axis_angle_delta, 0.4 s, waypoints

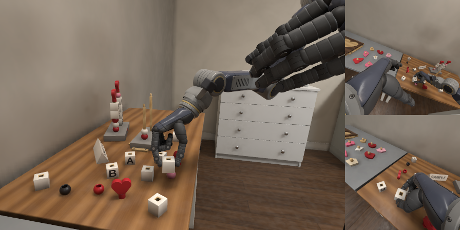R 569 -53 70, 5 42 -91, 99 -11 0, 14, tips 15 26 124, 15 65 125, 6 44 68, -9 40 60, -21 39 54. L 445 161 320, 8 -80 -59, -99 -15 6, 96, tips 15 12 123, 21 -106 124, 4 -106 125, -13 -107 122, -28 -104 102. Base. Camera 644 400 321, -17 -94 -28, -98 17 2

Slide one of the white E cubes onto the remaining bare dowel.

right position: 0.3 -5.5 3.4; rotation: 0.00 0.00 -1.00 17.3; gripper: 0.0; thumb: 0.1 1.4 -0.4; index: 0.2 -1.3 -0.4; middle: 0.0 0.0 -0.4; ring: 0.0 0.1 -0.3; little: 0.0 0.1 -0.2
left position: 0.0 0.0 0.0
